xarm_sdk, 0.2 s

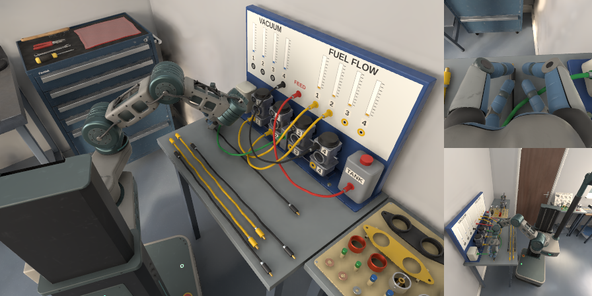R 375 -449 45, 69 20 -70, -28 -81 -51, 28, tips 0 -23 157, 23 0 158, 0 23 158, -23 0 157. Base. Camera -591 -283 800, 70 -14 -70, -26 -96 -7
arm.set_servo_cartesian([374.8, -449.2, 44.5, -143.7, -30.3, -39.6])
arm.set_gripper_position(146)
arm.move_thumb(0.0, -23.2, 157.5)
arm.move_index(23.4, 0.0, 157.8)
arm.move_middle(0.0, 23.4, 157.7)
arm.move_ring(-23.4, 0.0, 157.5)
base.move(0.0, 0.0, 0.0)

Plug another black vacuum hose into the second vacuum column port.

arm.set_servo_cartesian([371.6, -435.4, 45.5, -143.9, -30.6, -39.6])
arm.set_gripper_position(148)
arm.move_thumb(0.0, -23.1, 158.0)
arm.move_middle(0.0, 23.7, 157.8)
arm.move_ring(-23.3, 0.0, 157.5)
